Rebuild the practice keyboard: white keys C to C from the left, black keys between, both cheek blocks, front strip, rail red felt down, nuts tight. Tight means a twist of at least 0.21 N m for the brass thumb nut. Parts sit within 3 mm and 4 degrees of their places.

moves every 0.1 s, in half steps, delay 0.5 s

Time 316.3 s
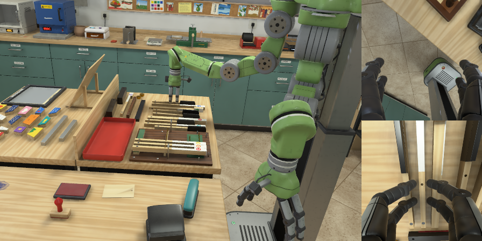C527 R496658629500600500497500400016t518484646i518516646m482516646r482484647e565601595 L556626380500600500442500581126t518574647i518426647m482426647r482574647e588586446

R504522499
R502522499
R502516499
R502510499499500503500t500502500i500498500m500498500r500503500
Rt500505500i500496500m500495500r500505500
hold
Rt500505500i500496500m500495500r500505500
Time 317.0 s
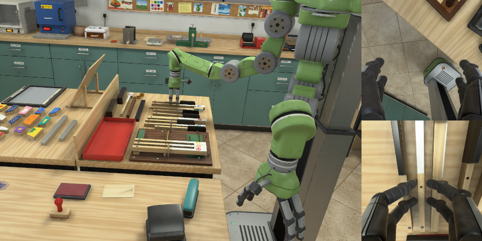C527 R496661628501600500498500400016t518484646i518516646m482516646r482484647e565602594 L556626380500600500442500581126t518574647i518426647m482426647r482574647e588586446

Rt500501499i500499499m500498499r500502499
Rt500507497i500490496m500489496r500511496
R503500501t500513493i500481491m500481490r500519490
Rt500517491i500476488m500476487r500524487
Rt500516492
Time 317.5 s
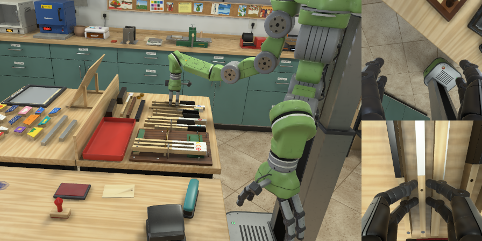C527 R496663628500600500498500400011t518487647i518514646m482514647r482487647e566603594 L556626380500600500442500581126t518574647i518426647m482426647r482574647e588586446

Rm500477489
Rr500522489
hold
hold
hold
hold
